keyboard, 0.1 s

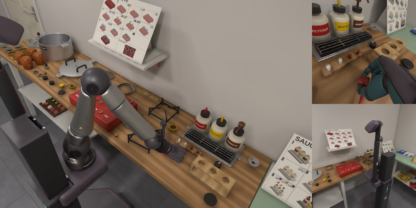R 150 900 661, 7 93 37, 98 1 -19, 12, tips 15 28 124, 15 64 125, 7 45 63, -10 43 56, -22 42 51. Base. Camera 942, 3 65 76, 100 -5 0

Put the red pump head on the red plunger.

> r1 k2 e1 x12
